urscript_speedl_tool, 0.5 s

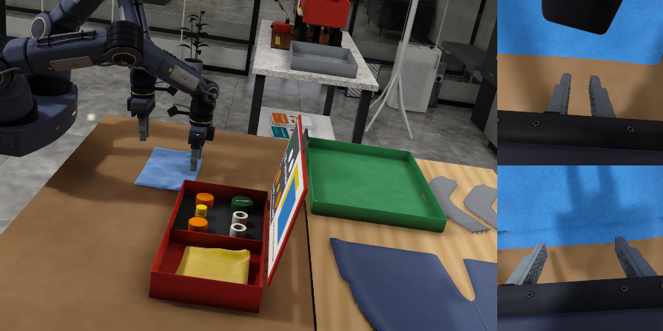R -65 713 1647, -1 100 0, 7 0 100, 84. L -228 655 1659, 9 100 -1, -7 0 -100, 22. Base. Camera 1573, 5 39 92, 99 -13 0

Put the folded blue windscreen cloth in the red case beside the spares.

speedl(in_tool([-0.002, 0.001, 0.029, -0.01, -0.02, 0.00]), a=5) # right
rq_move(127) # right
speedl(in_tool([0.026, 0.000, 0.073, 0.00, 0.00, 0.00]), a=5) # left
rq_move(127) # left
set_base([0.000, 0.000, 0.000])
